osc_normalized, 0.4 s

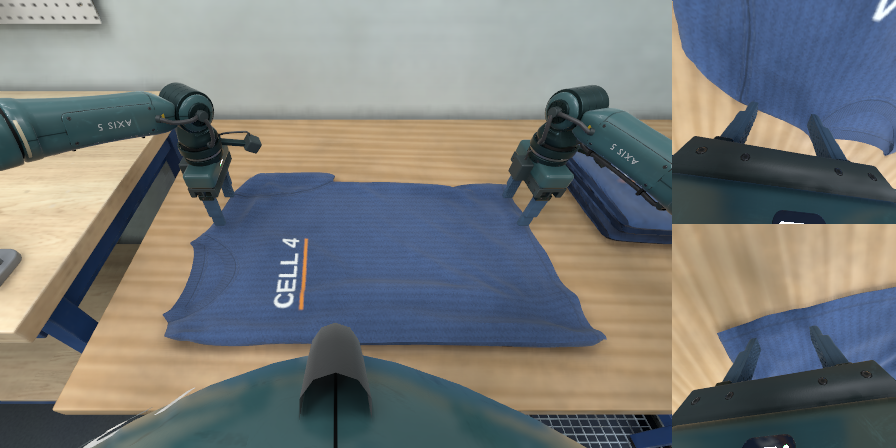R 556 -368 836, 0 0 -100, -100 0 0, 70. L 556 226 838, 0 0 -100, -100 0 0, 70. Base. Head 0 48. Camera 108 0 1280, 67 0 -74, 0 -100 0

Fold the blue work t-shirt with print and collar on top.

[0.010, -0.004, -0.054, 0.000, 0.000, 0.000, -0.27, 0.000, 0.004, -0.060, 0.000, 0.000, 0.000, -0.27, 0.000, 0.000, 0.000, 0.000, 0.000]
